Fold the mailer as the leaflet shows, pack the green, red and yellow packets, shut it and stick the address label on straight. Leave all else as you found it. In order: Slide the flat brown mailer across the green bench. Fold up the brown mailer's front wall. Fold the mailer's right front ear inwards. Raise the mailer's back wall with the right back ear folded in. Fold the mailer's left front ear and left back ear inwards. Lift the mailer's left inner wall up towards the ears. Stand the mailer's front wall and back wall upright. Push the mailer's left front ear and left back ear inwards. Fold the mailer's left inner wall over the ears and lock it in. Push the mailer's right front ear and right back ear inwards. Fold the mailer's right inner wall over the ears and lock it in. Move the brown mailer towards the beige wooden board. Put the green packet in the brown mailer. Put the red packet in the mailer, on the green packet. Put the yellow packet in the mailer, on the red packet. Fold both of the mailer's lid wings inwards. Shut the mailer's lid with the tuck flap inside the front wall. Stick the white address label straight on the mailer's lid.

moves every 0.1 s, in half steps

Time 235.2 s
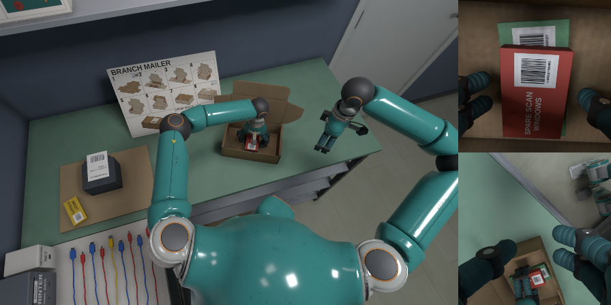C562 R580672356500600500457500410031t500476645i512523647m488524647e643632319 L529730387500600500401500515075t500547646i512455647m488455647e464657355

L500442500
L500416500
L491408501
L450430502500494500500e453456491
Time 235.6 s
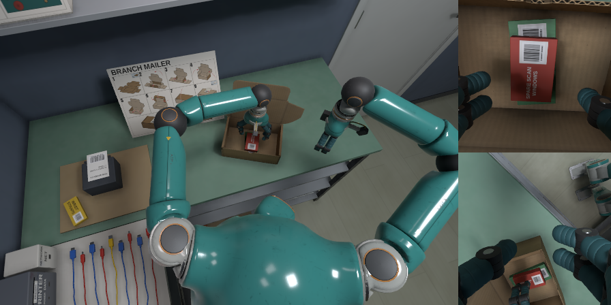C562 R580672356500600500457500410031t500476645i512523647m488524647e643632319 L528712387500600500401500515076t500547646i512454647m488454647e462649355

L404462507500488500500e415470483
L379478508500486500500e400482474
L376480507498486501500e403486467
L379478505498484501500e407484462
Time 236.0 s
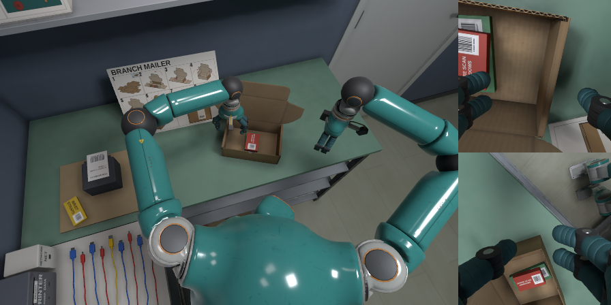C562 R580672356500600500457500410031t500476645i512523647m488524647e643632319 L502707389500600500400500504076t500547646i512454647m488454647e442644350

L381482504498484501500e412486459
L382482499500486500500e414486451
L381484488500486500500e417486443
L384490467498486501500e418486433
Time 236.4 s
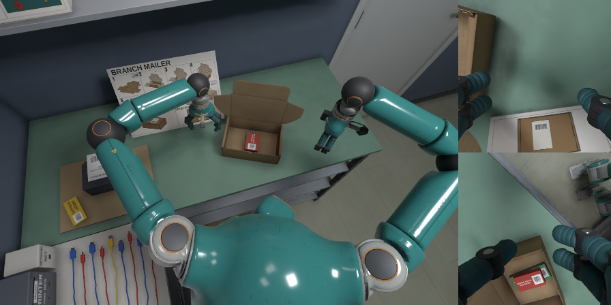C562 R580672356500600500457500410031t500476645i512523647m488524647e643632319 L477703387500600500400500493076t500547646i512454647m488454647e423641339

L392498448498486501500
L396500436500486500500
L397504434500484500500
L396502432498484501500
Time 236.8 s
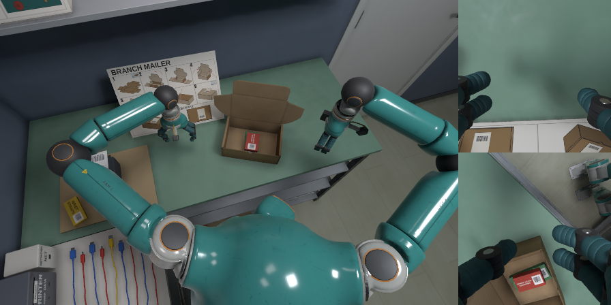C562 R580672356500600500457500410031t500476645i512523647m488524647e643632319 L454704373500600500402500482076t500547646i512454647m488454647e406638320

L399502433498486501500
L399502433500486500500
L399502433498486501500
L399502433498486501500
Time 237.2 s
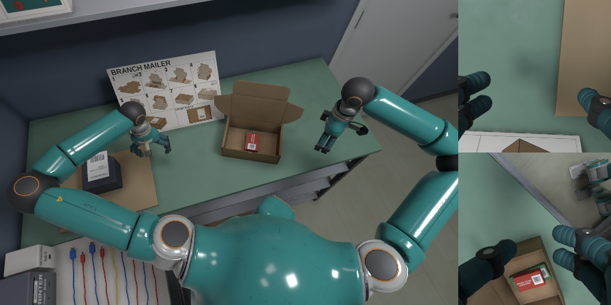C562 R580672356500600500457500410031t500476645i512523647m488524647e643632319 L432704358500600500404500472076t500547646i512454647m488454647e396633297

L399502433500484500500
L398502431500484500500
L398502431498486501500e500480404
L397502434498486501500
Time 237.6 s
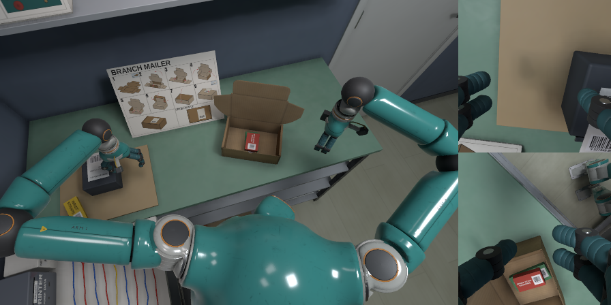C562 R580672356500600500457500410031t500476645i512523647m488524647e643632319 L410704343500600500408500461076t500547646i512454647m488454647e394628275

L397502434500486500500
L396502432500486500500
L398502431498484501500
L399502433498484501500
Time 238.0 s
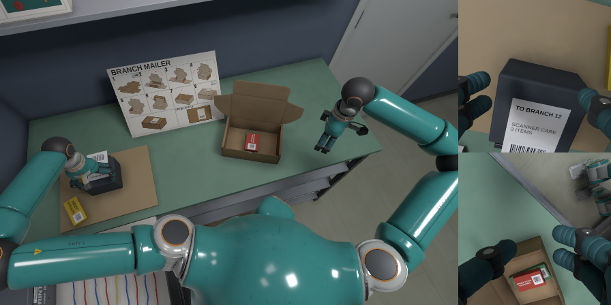C562 R580672356500600500457500410031t500476645i512523647m488524647e643632319 L388705329500600500413500451076t500547646i512454647m488454647e397624259

L399502433500486500500e511498456
L399504433500486500500e508502463
L403510432499486503500e505502474
L428538438499486503500
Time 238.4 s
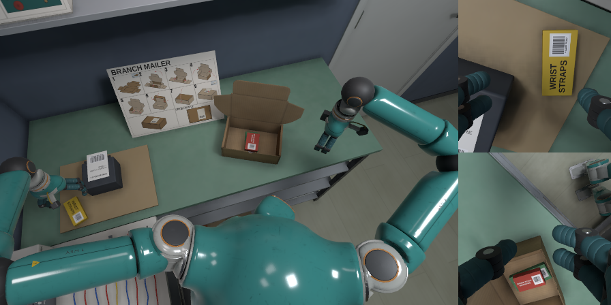C562 R580672356500600500457500410031t500476645i512523647m488524647e643632319 L367707314500600500419500442076t500547646i512454647m488454647e399624251

L456562447500486500500
L481548469
L494518490499496503500
L500500500
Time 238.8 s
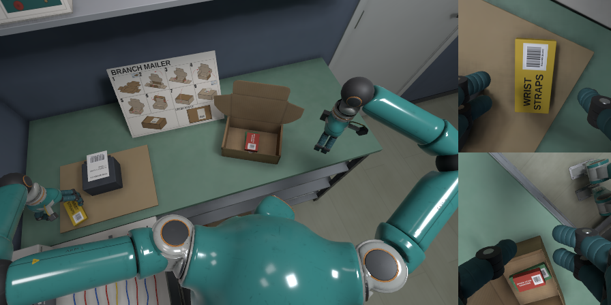C562 R580672356500600500457500410031t500476645i512523647m488524647e643632319 L364715308500600500422500437076t500547646i512454647m488454647e399625251

L501498502500500500500
hold
hold
L499530503t500496500i500504500m500504500
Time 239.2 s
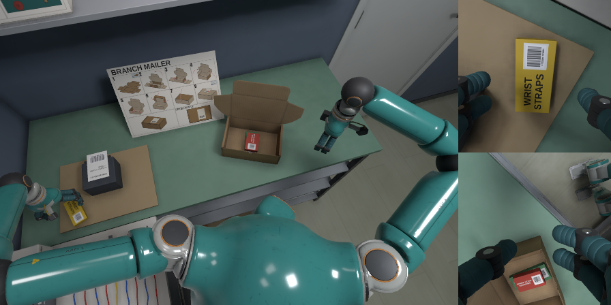C562 R580672356500600500457500410031t500476645i512523647m488524647e643632319 L364715309500600500422500438076t500547646i512454647m488454647e399625251

L500558504500502500500t500495500i500505500m500505500
L499568503t500495500i500505500m500505500
L498562501t500496500m500504500
L500548500t500486498i500511499m500511499
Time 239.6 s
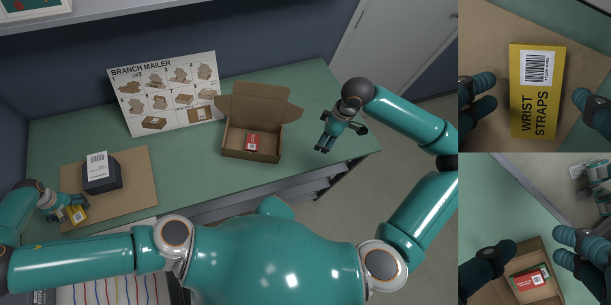C562 R580672356500600500457500410031t500476645i512523647m488524647e643632319 L364729309500600500421500438064t500541645i512459647m488460647e397627257

L502532499t500495500i500504500m500504500
L500516500t500503500i500499500m500498500
hold
hold
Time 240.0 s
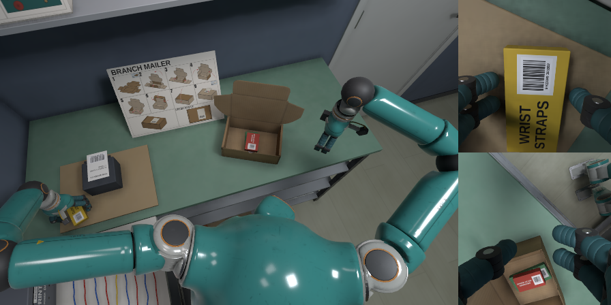C562 R580672356500600500457500410031t500476645i512523647m488524647e643632319 L364732309500600500421500438062t500540645i512461647m488461646e396628259

Li500498500
Lt500496500i500504500m500504500
Lt500495500i500505500m500505500
Lt500495500i500505500m500505500
Lt500495500i500505500m500505500
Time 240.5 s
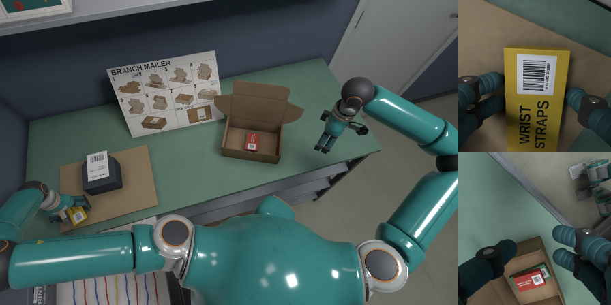C562 R580672356500600500457500410031t500476645i512523647m488524647e643632319 L364732309500600500421500438054t500536645i512465647m488465646e396628259

Lt500495500i500505500m500505500
Lt500495500i500505500m500505500
Lt500495500i500505500m500505500
Lt500498500i500502500m500501500
Lt500493499i500505499m500505499
Lt500488497i500509498m500508498
Lt500486497i500510498m500510498
Lt500486497i500512498m500511498
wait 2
L500498500
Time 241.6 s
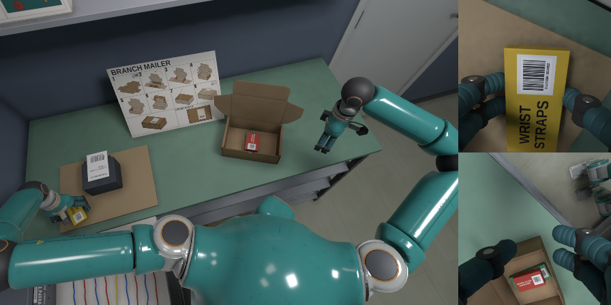C562 R580672356500600500457500410031t500476645i512523647m488524647e643632319 L364732309500600500421500438045t500531645i512469647m488469646e396628259

L500488500
L502474499
L502448499
L500420500
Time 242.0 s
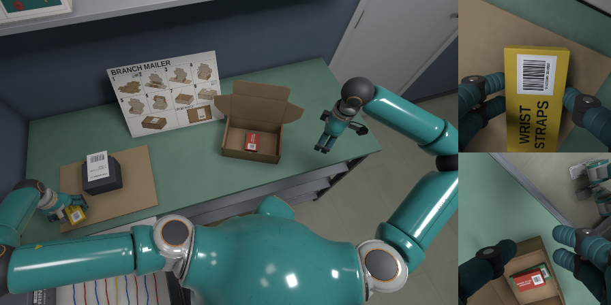C562 R580672356500600500457500410031t500476645i512523647m488524647e643632319 L364726309500600500421500438045t500531645i512470647m488470646e397626256

L500386500e520486453
L499372498
L501414497
L500470500
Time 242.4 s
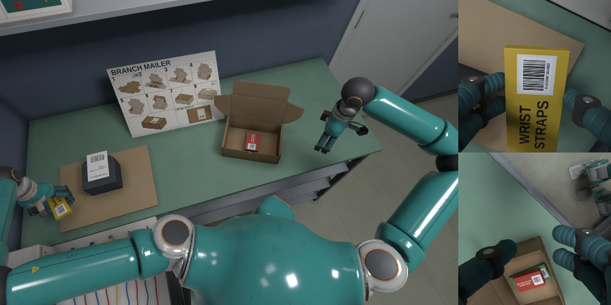C562 R580672356500600500457500410031t500476645i512523647m488524647e643632319 L364703309500600500421500438045t500531645i512470647m488470646e401623248

hold
hold
L545500531500508500500
L591500562500514500500
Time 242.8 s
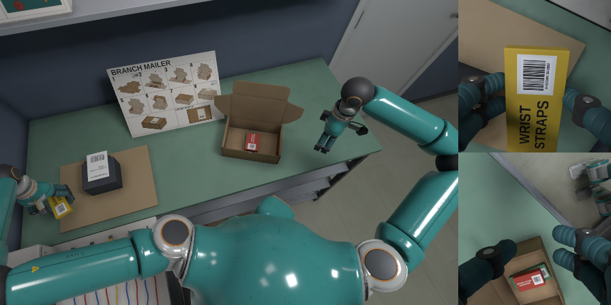C562 R580672356500600500457500410031t500476645i512523647m488524647e643632319 L367703311500600500420500440045t500531645i512470647m488470646e401623248

L610500574500518500500
L608500575500518500500
L605500574500518500500
L605500574499518498500
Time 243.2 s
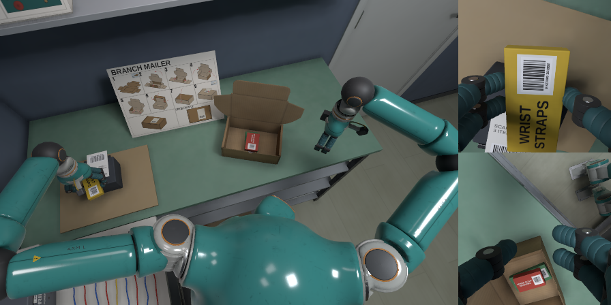C562 R580672356500600500457500410031t500476645i512523647m488524647e643632319 L390703327499600500413499451045t500531645i512470647m488470646e399623257

L607498573499518498500
L607498573502518499500
L607500573502518499500
L607500573500518500500
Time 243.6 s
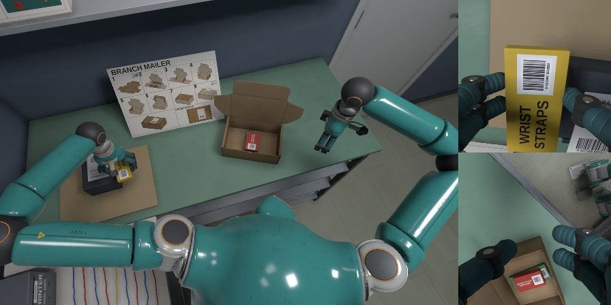C562 R580672356500600500457500410031t500476645i512523647m488524647e643632319 L413703343500600500407499463045t500531645i512470647m488470646e395626273

L607500573500518500500
L605498574502518499500
L604498572501518497500
L606500571499518498500e530524615
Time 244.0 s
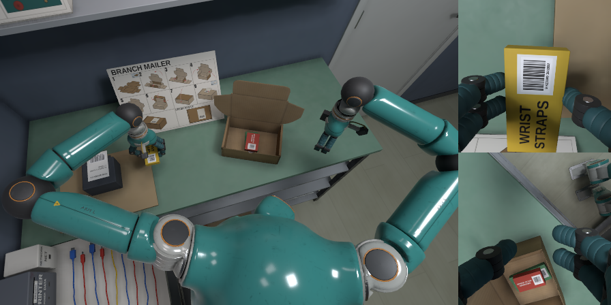C562 R580672356500600500457500410031t500476645i512523647m488524647e643632319 L436703359500600500403500476045t500531645i512470647m488470646e396634297

L607500573500518500500
L608498575503520501500
L606500571502518499500
L606500571502518499500
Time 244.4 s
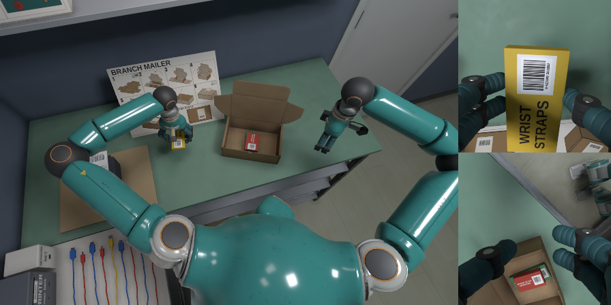C562 R580672356500600500457500410031t500476645i512523647m488524647e643632319 L459703375500600500400500490045t500531645i512470647m488470646e407639322

L609498568500518500500
L612498561500518500500
L619500538502518499500e586506569
L624500512502518499500e586502558
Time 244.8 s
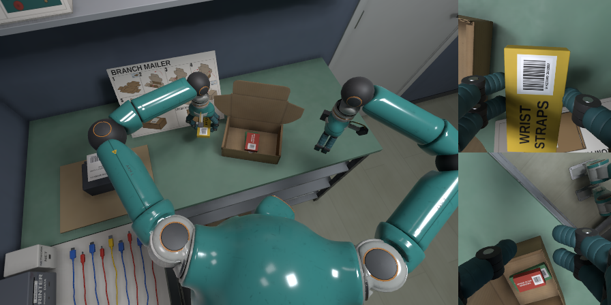C562 R580672356500600500457500410031t500476645i512523647m488524647e643632319 L483703388500600499400500504045t500531645i512470647m488470646e425642341

L627498494502518499500e586502549
L629500485502516499500e590504544
L628502484e595504538
L623506484e599504532
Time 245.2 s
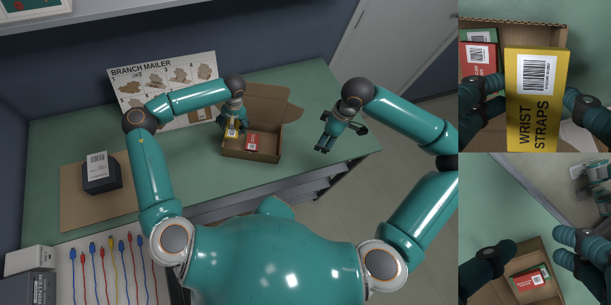C562 R580672356500600500457500410031t500476645i512523647m488524647e643632319 L511703386500600500401500514045t500531645i512470647m488470646e445643351

L609526491500502500500
L587552497
L549562501
L516560504
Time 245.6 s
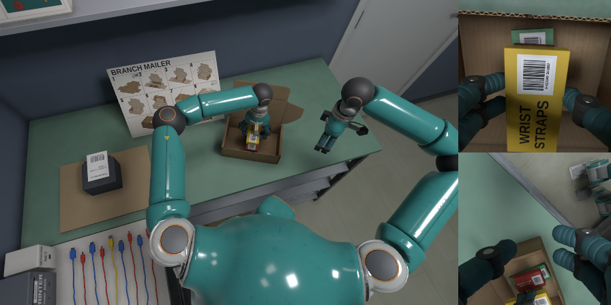C562 R580672356500600500457500410031t500476645i512523647m488524647e643632319 L529712385499600499401499515045t500531645i512470647m488470646e462648355

L500558504
L498558501
L500548500
L500536500
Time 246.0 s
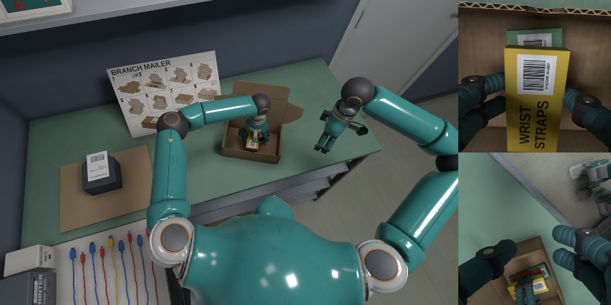C562 R580672356500600500457500410031t500476645i512523647m488524647e643632319 L530724385500600499401500515045t500531645i512470647m488470646e462655355

L498520501
hold
hold
L500500500
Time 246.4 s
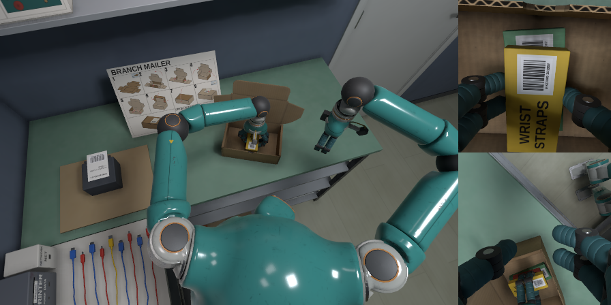C562 R580672356500600500457500410031t500476645i512523647m488524647e643632319 L529726385500600500401500515045t500531645i512470647m488470646e462656355

R498502508500498500500t500499500i500501499m500500499 Lt500490497i500508498m500507499
R490504546500492500500 Lt500496500i500503500m500503500
R484508586500484500500i500501500 L500496500t500501500i500499500m500499500
R480510606500480500500m500501500 L501472502t500502500i500498500m500498500e498476501
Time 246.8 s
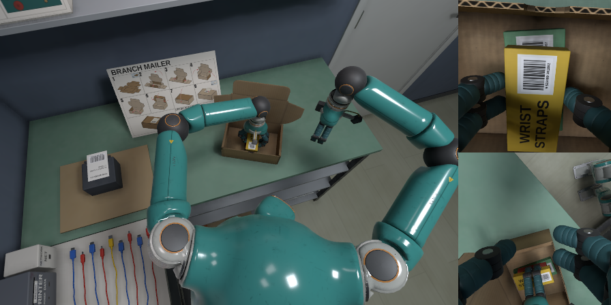C562 R578673369500600500464500407032t500475645i512524646m488524646e638633324 L529726385500600499401500515048t500533646i512468647m488468647e462656355

R479510608500480500500 L501440502t500503500i500497500m500497500
R479508608500480500500 L500404500t500504500i500496500m500496500
R479508608503480501500 L495388499500504500500t500507500i500493500m500494500
R479510604503480501500e412498539 L463400504500530500500t500505500
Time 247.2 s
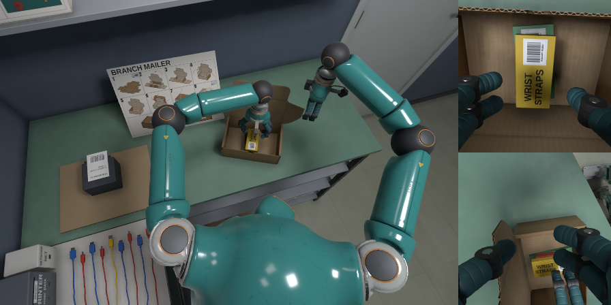C562 R574675392500600499478499402032t500475645i512524647m488524646e621636335 L528705385500600500402500519058t500538646i512463647m488463647e461646355

R480510598503482501500 L429424510500558500500
R485506568503488501500 L408432514500574500500i500499500m500498500
R491502528 L401432513498580501500
R501498506 L401428513499584503500e431468471
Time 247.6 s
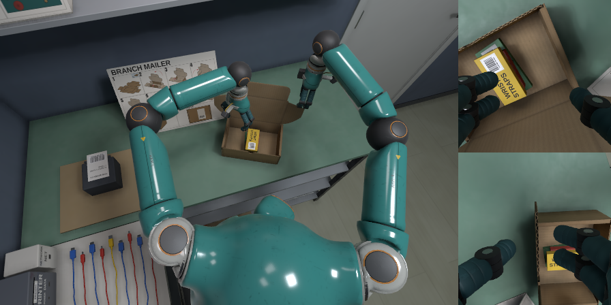C562 R571676403500600499485499401032t500475645i512524647m488524646e607636340 L508690388500600500426500567062t500540646i512461647m488461647e446639351

R503498501502500499500 L402426515501584502500e438468470
L414434536500584500500e462476479
L429448561498584501500
L465468584499582503500
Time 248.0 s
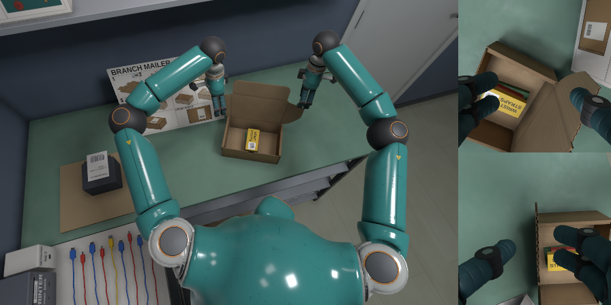C562 R571676403500600500485500401032t500475645i512524647m488524646e607636340 L491677398501600500479500598062t500540646i512461647m488461647e438634346

L500490596501576502500
L517504586501562502500
L513504548501534502500
hold
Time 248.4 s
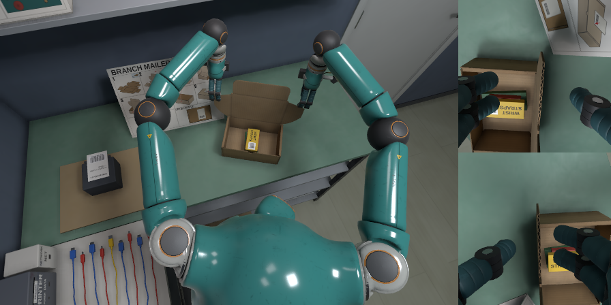C562 R572676403500600500485500401032t500475645i512524647m488524646e607636340 L493677412500600499514501599062t500540646i512461647m488461647e453635352

hold
R499500498 L500502500503500501500
hold
hold
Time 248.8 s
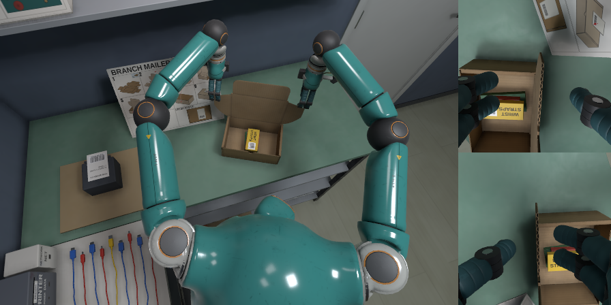C562 R571676403500600500485500401032t500475645i512524647m488524646e607636340 L493677412500600500515500599062t500540646i512461647m488461647e452635351

hold
hold
R500498500
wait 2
R505526492500502500500 L498528504500502500500t500497500i500503500m500503500
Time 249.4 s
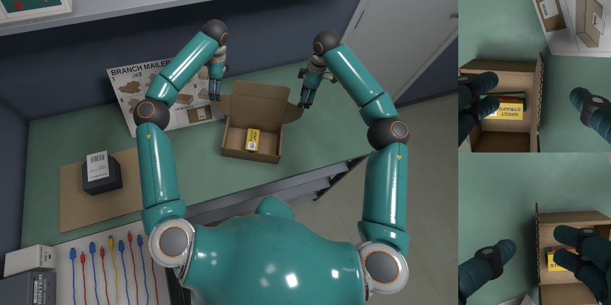C562 R571676403500600500485500401032t500475645i512524647m488524646e607636340 L493677412500600500515500599062t500540646i512461647m488461647e452635351

R507552489500504500500 L496556509t500489500i500511500m500511500
R506562491 L497566507500502500500t500488500i500512500m500512500
R503552498 L499554503t500489500i500512500m500512500e489520502
R500542500 L498540501t500491498i500507499m500507499e491514501
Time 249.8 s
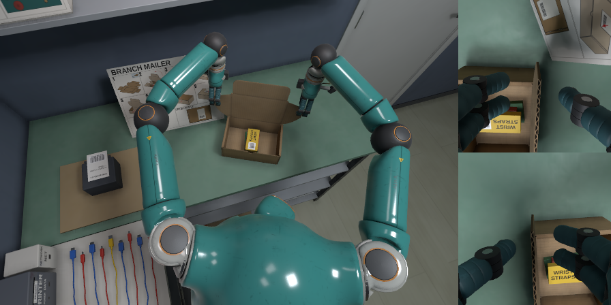C562 R573687402500600500484500401032t500475645i512524647m488524646e612642340 L492689413500600500516500599040t500529646i512472647m488472647e450641352

R499530498 L499530498t500497500m500503500e496512500
R500518500 L500518500t500490497i500508498m500507498e498510501
Lt500501500i500501500m500501500
R500502500 L500502500
